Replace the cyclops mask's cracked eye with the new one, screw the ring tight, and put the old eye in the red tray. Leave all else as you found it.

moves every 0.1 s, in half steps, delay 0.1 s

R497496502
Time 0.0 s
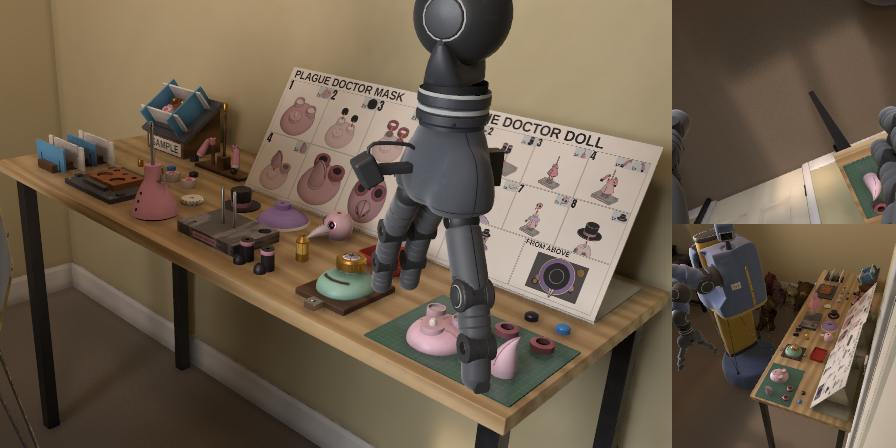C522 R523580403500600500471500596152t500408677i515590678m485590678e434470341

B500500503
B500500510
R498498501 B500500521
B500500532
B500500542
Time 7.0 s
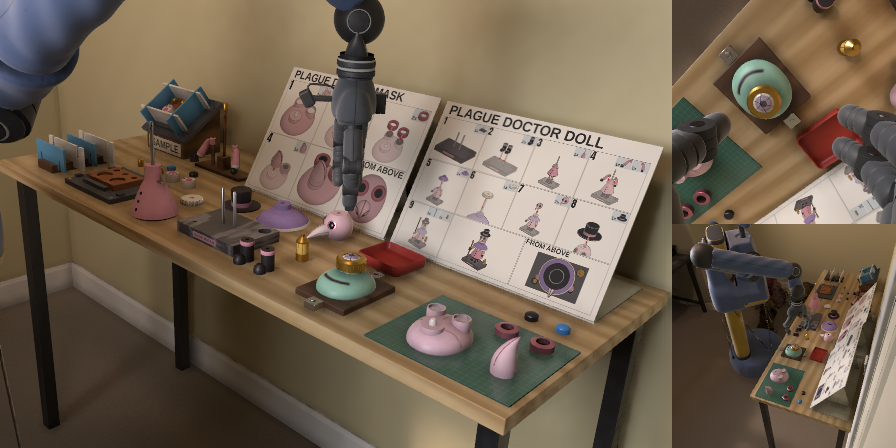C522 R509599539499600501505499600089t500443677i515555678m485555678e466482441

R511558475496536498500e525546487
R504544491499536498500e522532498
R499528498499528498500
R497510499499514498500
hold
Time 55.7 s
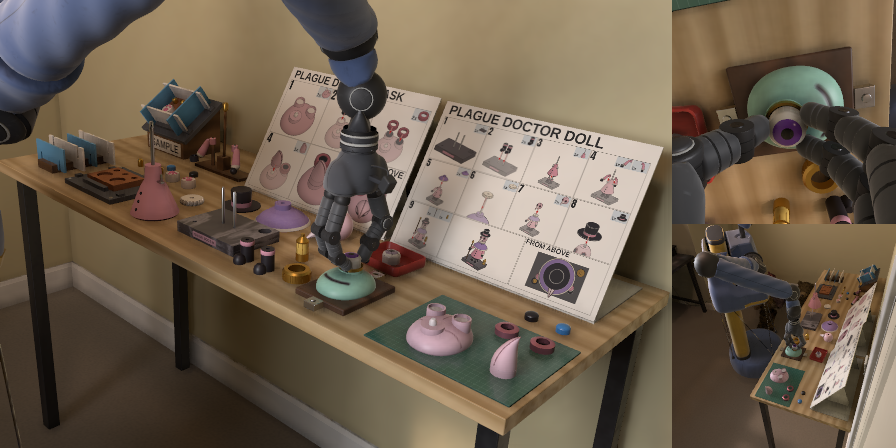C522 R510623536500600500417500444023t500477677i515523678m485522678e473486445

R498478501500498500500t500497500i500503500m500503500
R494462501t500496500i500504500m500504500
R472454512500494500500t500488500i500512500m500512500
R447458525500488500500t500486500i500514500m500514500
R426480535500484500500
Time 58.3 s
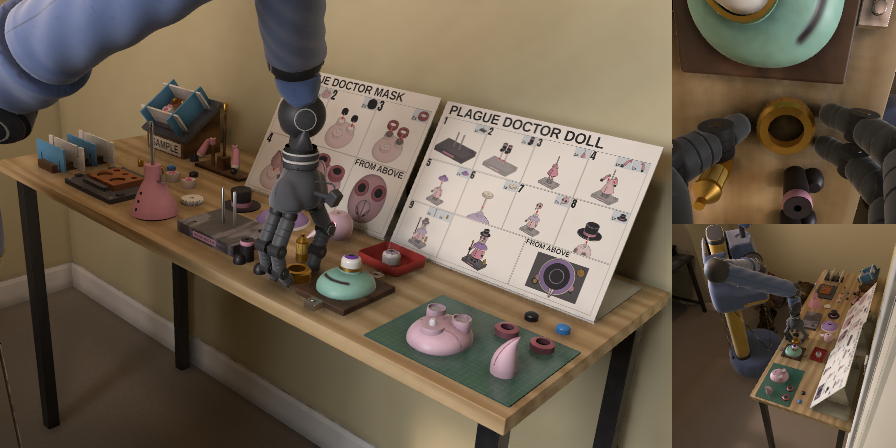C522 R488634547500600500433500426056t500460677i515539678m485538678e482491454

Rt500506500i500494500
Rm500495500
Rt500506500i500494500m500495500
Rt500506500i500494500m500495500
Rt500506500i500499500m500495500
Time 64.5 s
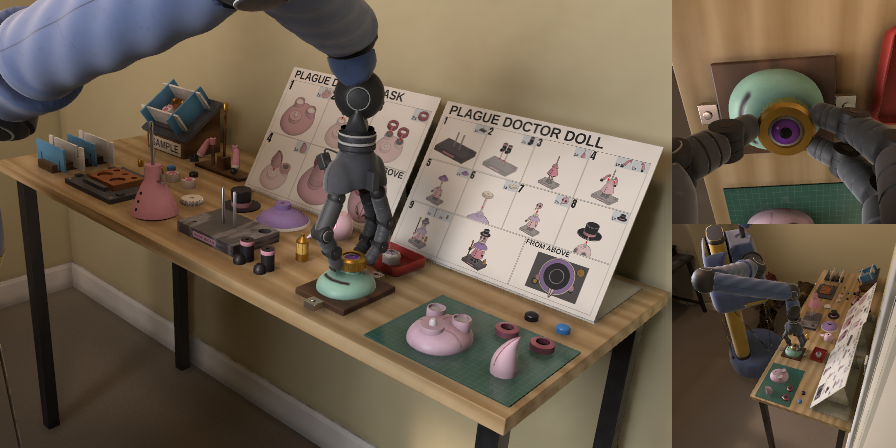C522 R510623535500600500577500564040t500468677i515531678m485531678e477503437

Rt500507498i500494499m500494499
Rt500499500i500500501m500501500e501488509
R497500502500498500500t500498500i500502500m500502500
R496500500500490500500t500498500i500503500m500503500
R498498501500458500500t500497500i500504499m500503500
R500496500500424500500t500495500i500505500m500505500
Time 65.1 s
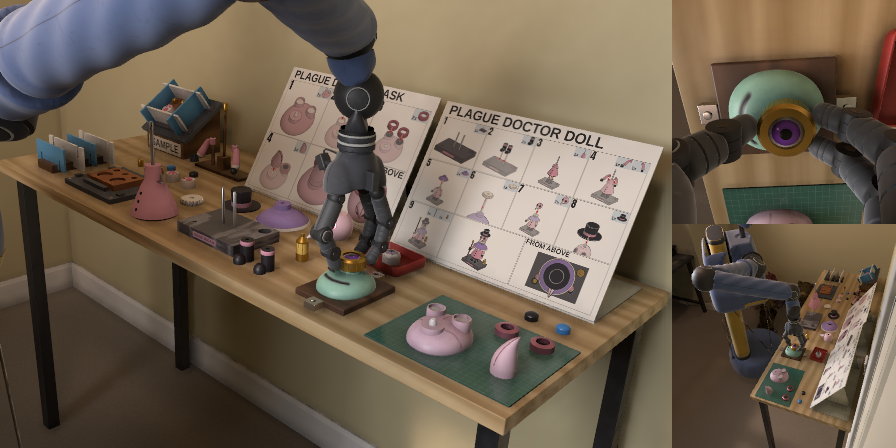C522 R510623535500600500573500568045t500466677i515534678m485534678e476500438

R500496500498408501500t500496500i500503500m500503500
R499498498498404501500
R500498500500404500500
R500496500500404500500e499490505
R500496500500404500500
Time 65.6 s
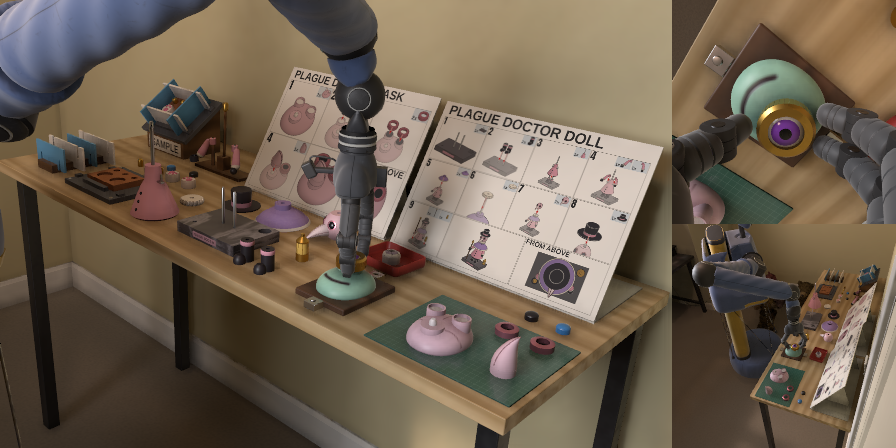C522 R510623535500600499497501600053t500461677i515537678m485537678e475495440

R501498502501404502500
R501498502500404500500
R499498503500404500500e503490512
R499496503500404500500
R498496501500404500500
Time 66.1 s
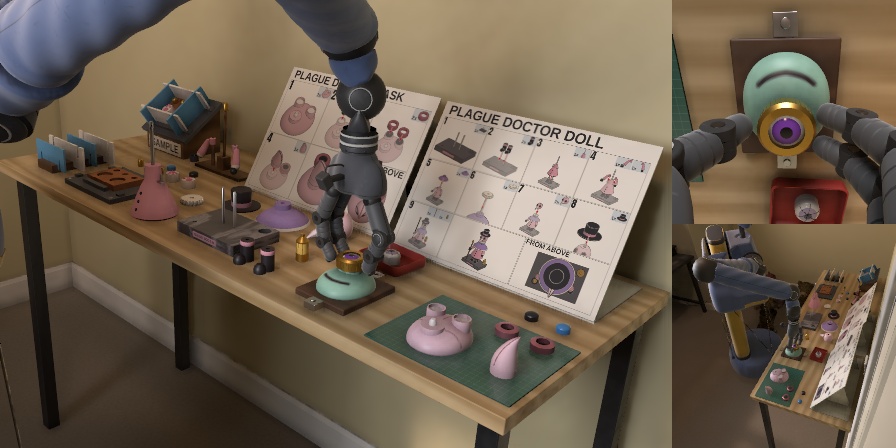C522 R510623535500600500420500561053t500461677i515537678m485537678e474491442

R498496501500406500500
R499496503500402500500e504490514
R499498503498400501500
R498498501500400500500
R497498502500400500500
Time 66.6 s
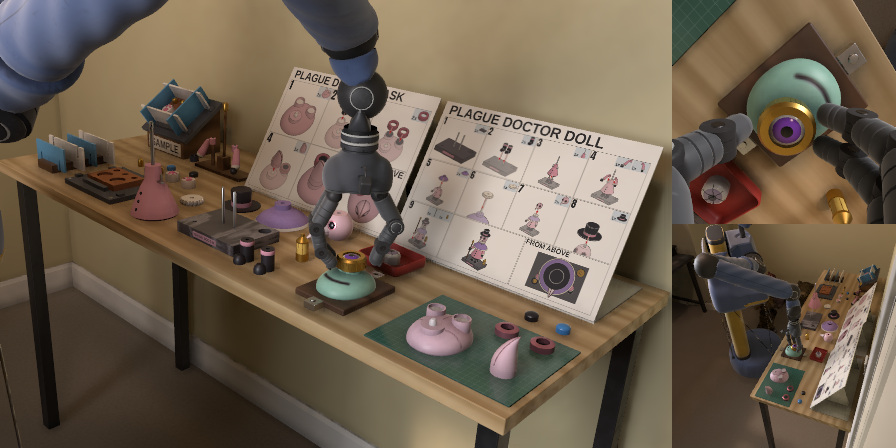C522 R511623535500600499403499475053t500461677i515537678m485537678e473485446

R497496502500400500500e500488512
R498496504500400500500
R498498501500400500500
R496498500500400500500
R496498500500400500500e498488513
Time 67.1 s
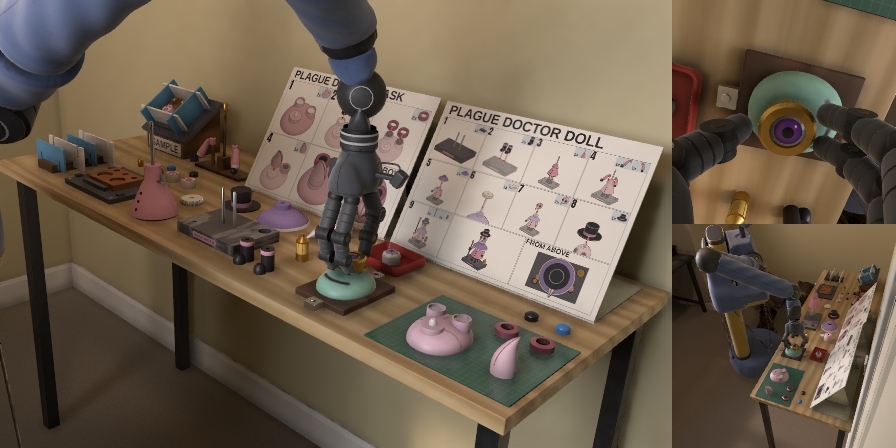C522 R510623536500600499461499408053t500461677i515537678m485537678e471480450

R496496500500400500500
R497496499501406502500
R497496499500420500500
R497498499500440500500
R497498502500470500500
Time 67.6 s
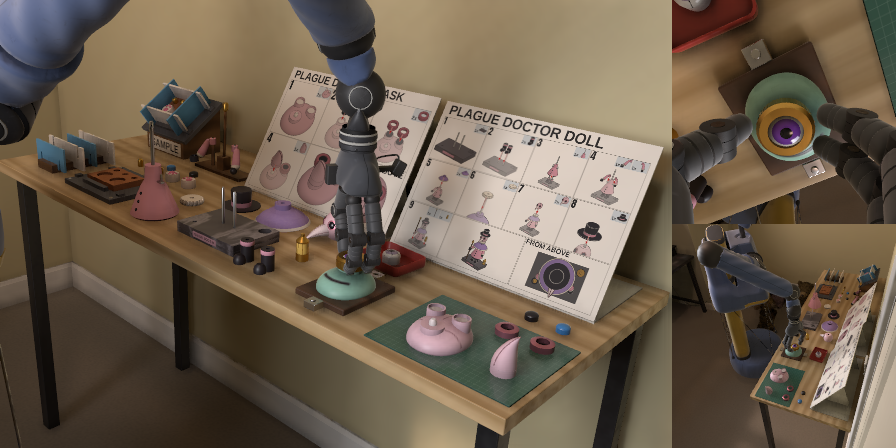C522 R510623536501600500542499409053t500461677i515537678m485537678e470476453

hold
R498498501500500500500
hold
R497496499t500505500i500495500m500494500
hold
R499498498500502500500t500505500i500495500
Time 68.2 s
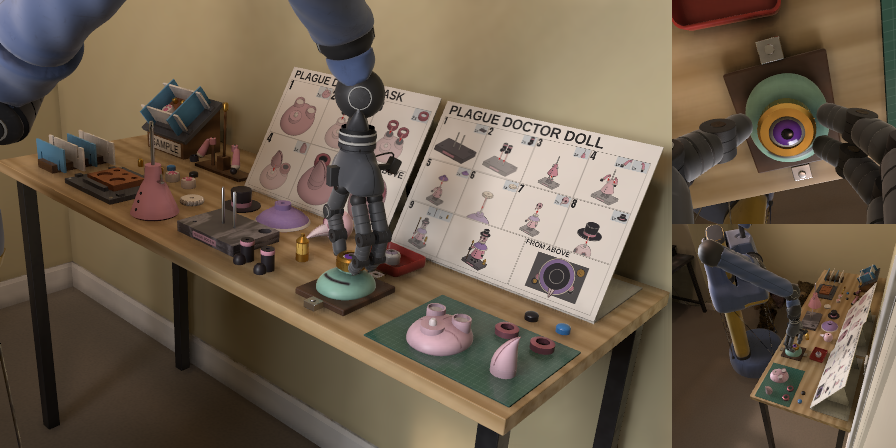C522 R510623536500600500549500413049t500464677i515535678m485534678e469475453

Rt500505500i500495500m500499500
R498498501500518500500t500502499i500499499m500498499e509514495
R498498501500554500500t500508498i500495499m500494499
R500498500500586500500t500513496i500491497m500489497
R500498500500600500500t500515495i500489497m500488497
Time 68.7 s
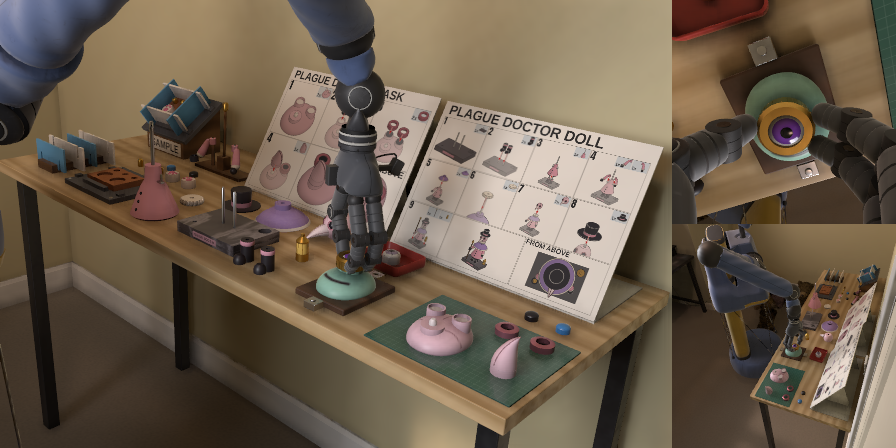C522 R510623536500600500524500403042t500467677i515532678m485532678e470478451

R500498500500600500500t500515496i500489497m500488497
R500496500500600500500t500515496e512528486
R500496500499600498500
R500496500499602498500
R500496500499602498500
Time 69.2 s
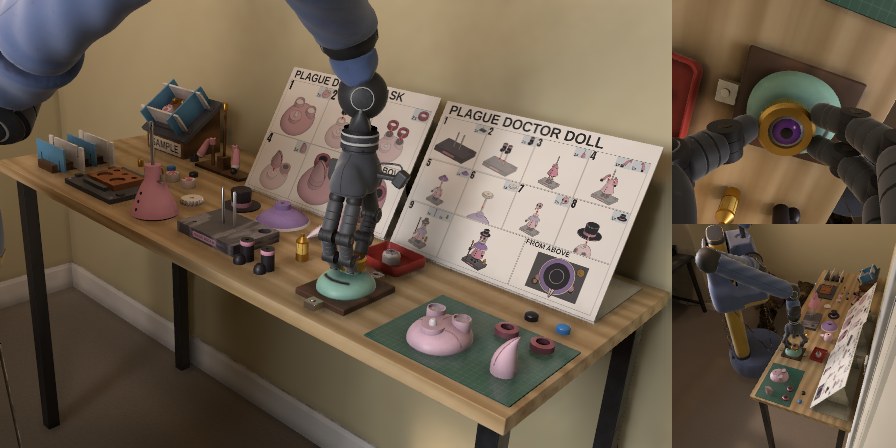C522 R510623536500600500437500422041t500468676i515531678m485531678e472483447

R500498500500600500500
R500498500502600499500e511528487
R499496498499600498500
R499496498499600498500
R498498501499600498500
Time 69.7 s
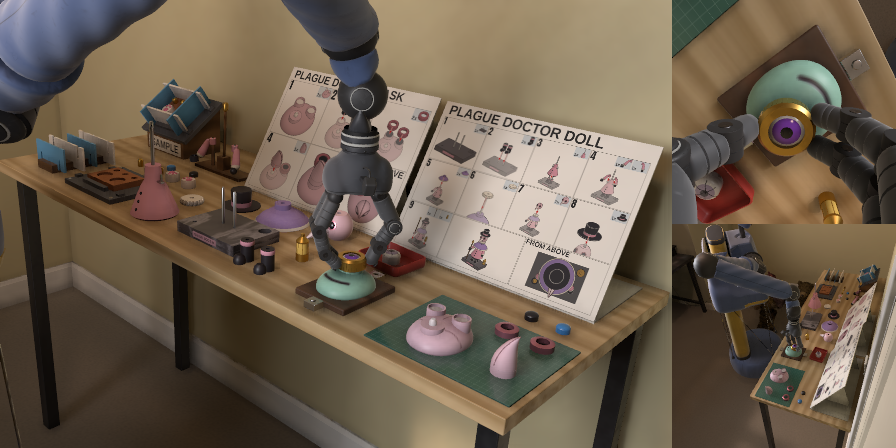C522 R511623535500600500400500504041t500468676i515531678m485531678e473488444

R497496499500600500500e510528489
R497496499500600500500
R497498499500598500500
R497498499499596498500
R497498499499596498500
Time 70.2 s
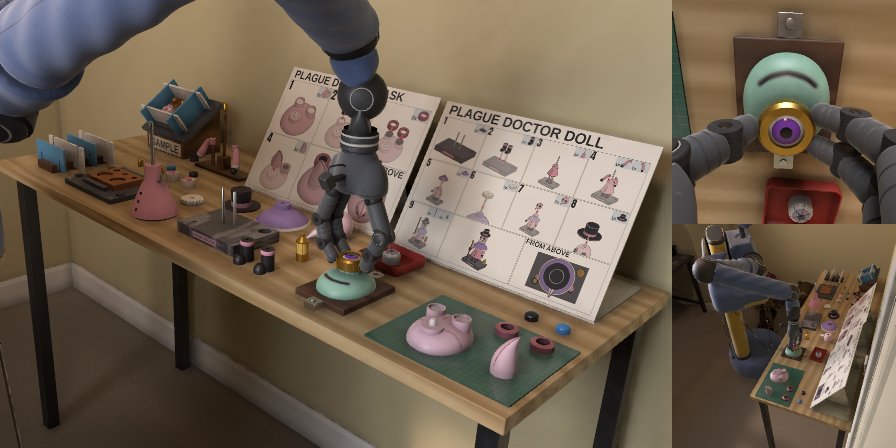C522 R510623535500600500442500581041t500468676i515531678m485531678e474493441

R497498499500596500500e510524494
R498498501500596500500
R498498501500596500500
R497498502499596498500
R497498502499594498500e510522497
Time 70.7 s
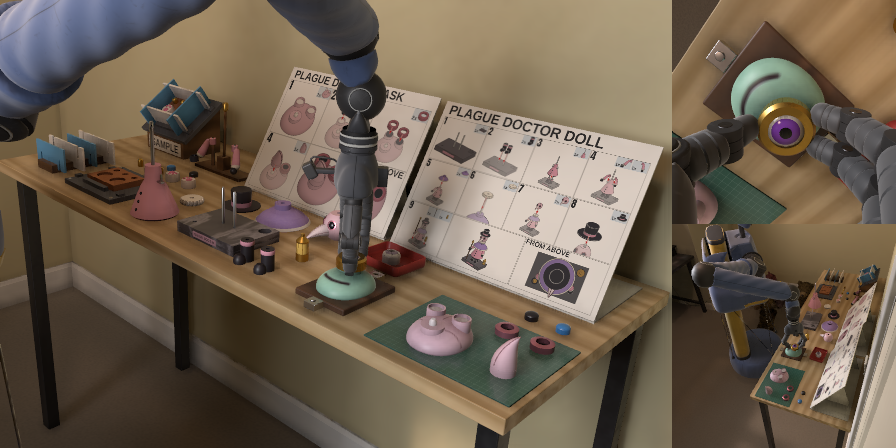C522 R510623535500600500526500596041t500468676i515531678m485531678e475498439

R498498501500586500500
R498498501500570500500
R498498501500544500500
R498498501500518500500
hold
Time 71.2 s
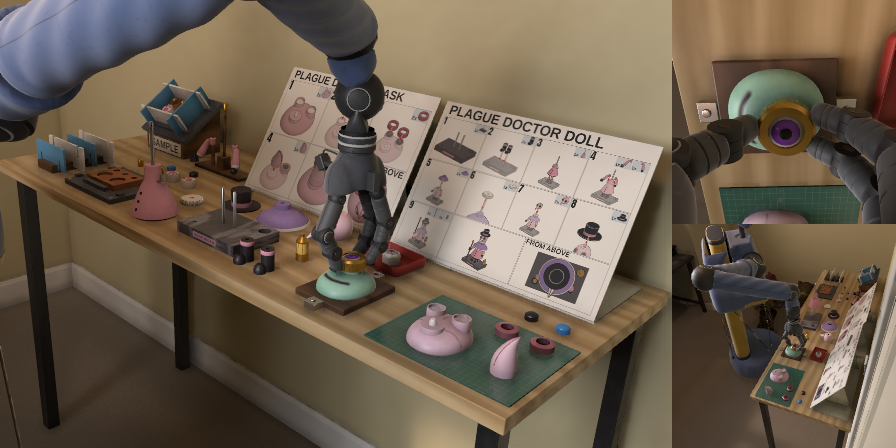C522 R510623535500600500577500564041t500468676i515531677m485531678e476501437

hold
Rt500509498i500494499m500493499
Rt500502500i500499500m500499500
R498498501498498501500t500499500i500501500m500501500
R498498501498492501500t500498500i500502500m500502500
R500498500500460500500t500497500i500503500m500503500
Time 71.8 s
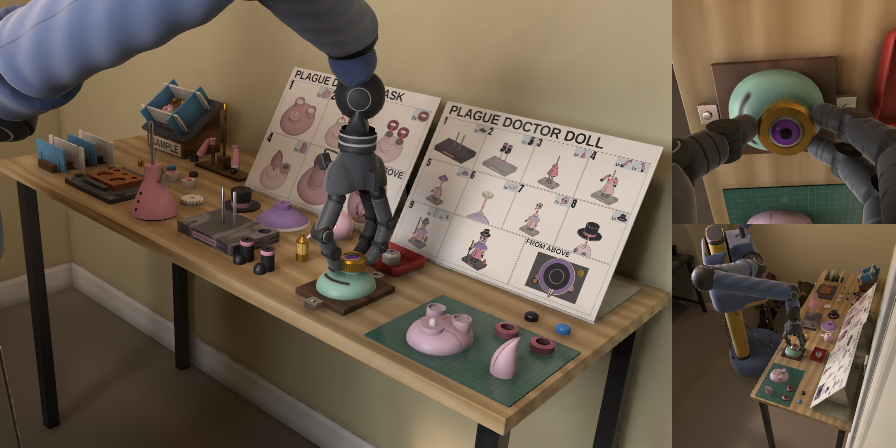C522 R510623535500600500575501566044t500466677i515533678m485533678e476500438

R499498498500424500500t500497500i500504500m500504500e500492504
R499496498500406500500t500497500i500502500
R500496500500404500500i500502500
R500498500500404500500e501490509
R498498501500404500500
